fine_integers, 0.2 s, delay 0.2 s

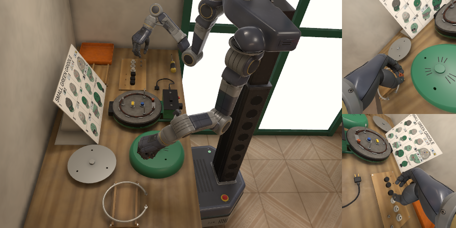R 388 -341 163, 0 0 -100, 80 60 0, 28, tips 15 25 125, 24 68 125, 6 68 125, -10 40 66, -21 39 60. L 430 340 137, 0 -1 -100, -95 30 0, 4, tips 15 -36 124, 23 -56 125, 6 -53 125, -10 -43 56, -22 -42 51. Base. Camera 548 1085 1092, -18 -70 -69, -98 17 8
38840,-34054,16277,-13968,-28128,-70,2812,1514,2529,12469,2394,6847,12547,574,6837,12482,-1001,4025,6600,-2146,3889,5956,43041,34004,13738,18547,-25297,86,376,1479,-3577,12423,2314,-5601,12493,619,-5304,12466,-1033,-4276,5557,-2199,-4218,5063,0,0,0

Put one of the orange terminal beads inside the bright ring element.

38841,-34044,16276,-13966,-28125,-72,2807,1530,2538,12470,2409,6878,12549,572,6843,12479,-1003,4026,6622,-2103,3918,5968,44829,43757,12647,22520,-21919,-76,0,1582,-4889,11925,2211,-4988,12261,619,-4804,12266,-1047,-4303,5524,-2125,-4134,5123,4,-5,0
